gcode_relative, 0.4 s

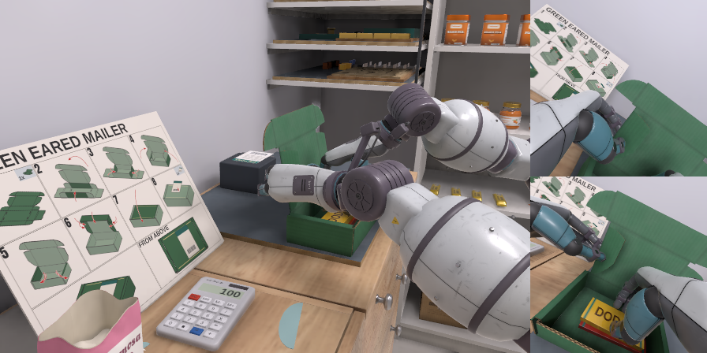R 702 -17 64, 6 13 -99, 100 -5 6, 26, tips 21 35 153, 30 81 154, 6 81 154. L 774 84 133, 40 -83 -38, -90 -43 -1, 6, tips 22 -48 150, 30 -74 153, 6 -75 153. Base. Camera 466 859 422, 40 -86 -31, -90 -43 1

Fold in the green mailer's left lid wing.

T1 G91 G1 X0.0 Y0.0 Z0.0 A0.0 B0.0 C0.0 S30.1
T2 G91 G1 X1.3 Y-4.1 Z-1.8 A-0.1 B0.0 C3.4 S0.0
T2 M100 (thumb) -0.5 1.0 0.3
T2 M100 (index) -0.9 1.5 -0.4
T2 M100 (middle) -0.1 3.3 -0.6
